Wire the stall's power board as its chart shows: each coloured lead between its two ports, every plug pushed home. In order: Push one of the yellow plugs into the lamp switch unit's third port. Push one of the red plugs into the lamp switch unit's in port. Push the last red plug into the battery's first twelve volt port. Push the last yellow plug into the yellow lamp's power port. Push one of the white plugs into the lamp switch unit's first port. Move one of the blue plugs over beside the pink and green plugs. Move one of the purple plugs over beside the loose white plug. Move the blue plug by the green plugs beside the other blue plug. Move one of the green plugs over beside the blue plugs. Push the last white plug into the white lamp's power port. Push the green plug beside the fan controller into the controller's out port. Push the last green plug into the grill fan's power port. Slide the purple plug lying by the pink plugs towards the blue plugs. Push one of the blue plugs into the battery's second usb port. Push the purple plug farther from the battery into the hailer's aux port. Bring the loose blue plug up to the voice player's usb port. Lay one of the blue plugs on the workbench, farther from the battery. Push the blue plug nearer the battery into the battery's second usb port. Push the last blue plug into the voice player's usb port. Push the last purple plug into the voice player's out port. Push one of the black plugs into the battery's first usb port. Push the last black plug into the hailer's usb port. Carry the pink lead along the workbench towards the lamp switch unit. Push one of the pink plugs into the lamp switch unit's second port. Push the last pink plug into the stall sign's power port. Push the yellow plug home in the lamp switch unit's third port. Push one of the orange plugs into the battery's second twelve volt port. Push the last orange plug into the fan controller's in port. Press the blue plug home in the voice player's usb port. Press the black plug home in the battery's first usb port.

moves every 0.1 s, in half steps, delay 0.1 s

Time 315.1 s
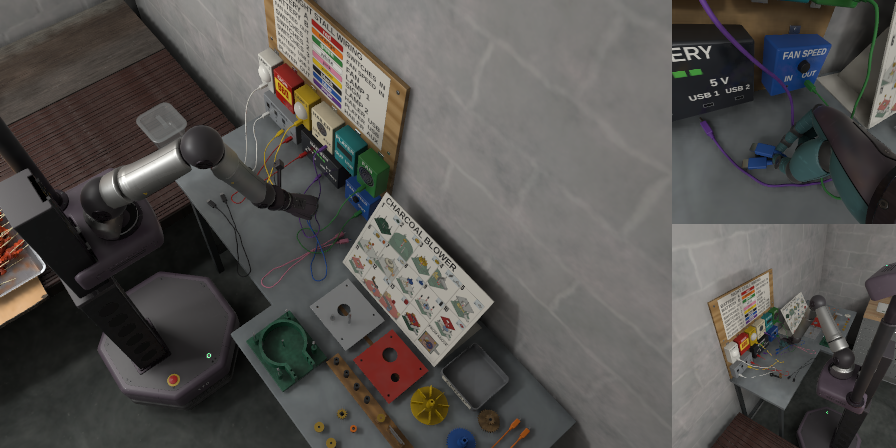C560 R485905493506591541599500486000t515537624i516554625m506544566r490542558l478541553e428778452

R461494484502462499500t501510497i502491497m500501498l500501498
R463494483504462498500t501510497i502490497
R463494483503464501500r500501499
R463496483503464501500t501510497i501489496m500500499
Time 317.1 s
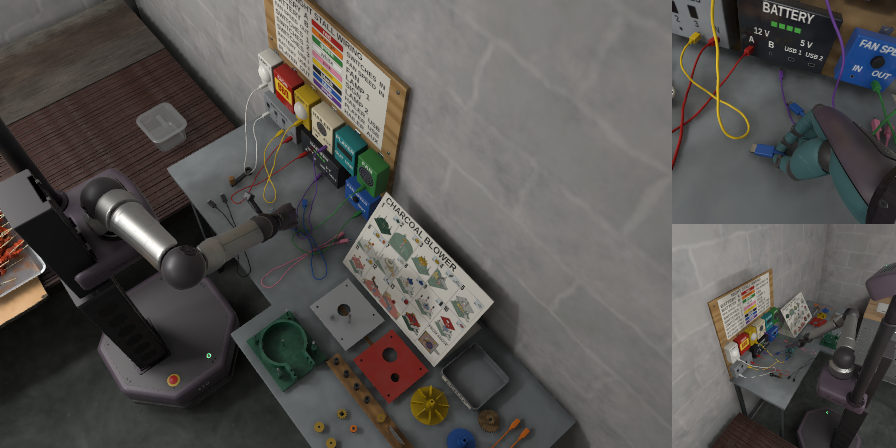C560 R462911486476590537583500556000t515538624i516554625m506545563r490543556l478542551e418809391

hold
hold
R496500502
hold
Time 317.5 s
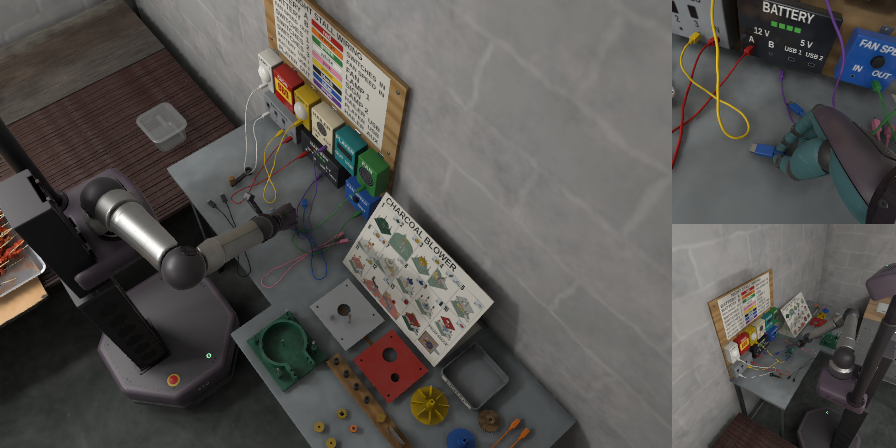C560 R462911486476590537583500556000t515538624i516554625m506545563r490543556l478542551e418809391

hold
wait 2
R498500501t501506498i501494498m500500502r500499502l500499501
Rt501496499i500505499m500497505r500496504l501499503
R498496501t500489500i499511500m500499507r500498508l501497506
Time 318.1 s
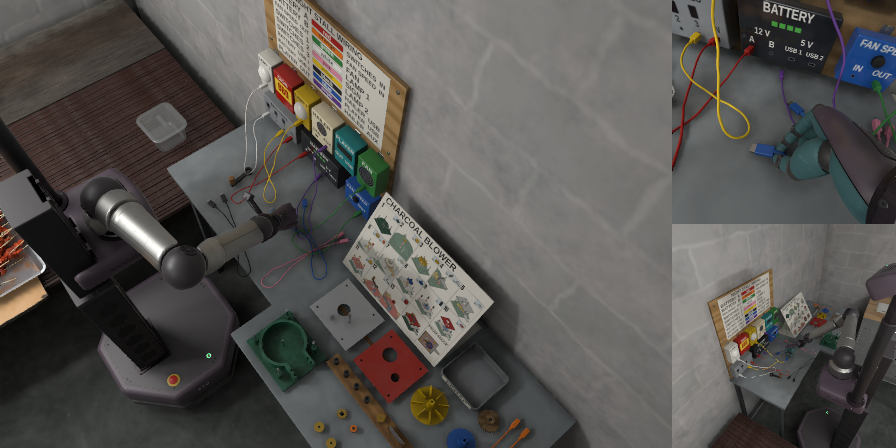C560 R462911486476590537583500556000t515538624i516555626m506545564r490542557l478541552e418809391

R498476501t500488500i499512500m500499508r500499507l501498507
R499454503500502500500t500492501m500500506
R506450510503514501500i499503500r500500502
R513460521505528502500r500500501
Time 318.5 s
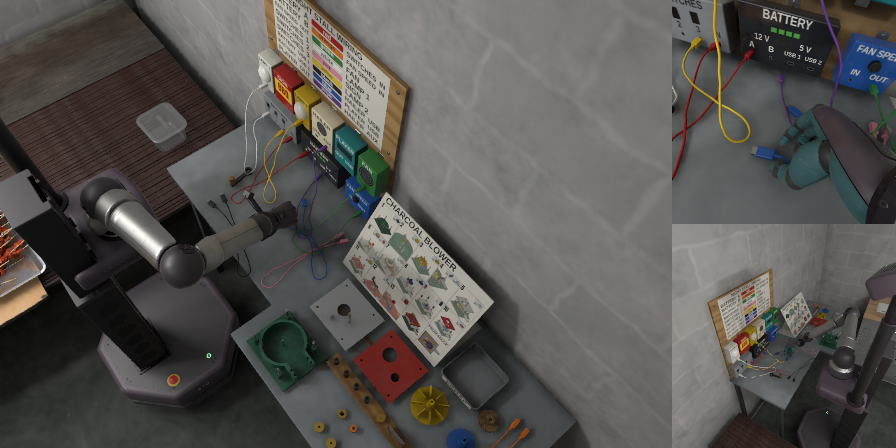C560 R462907487476590537583500556013t515526624i515567625m507543573r490540565l479539559e418807391

R519476529505538502500t500501500
R524488536507544501500
R527494534507548501500
R529496533507550501500
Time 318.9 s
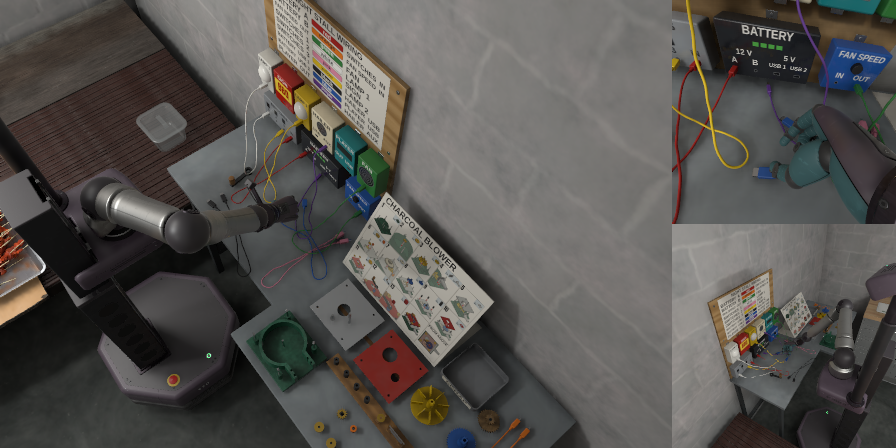C560 R465903492482588544592500538013t515527624i515567625m507543574r490540566l479539559e422792406

R529496533507550501500
R527498534506550500500
R527498534506550500500
R525500535506548500500
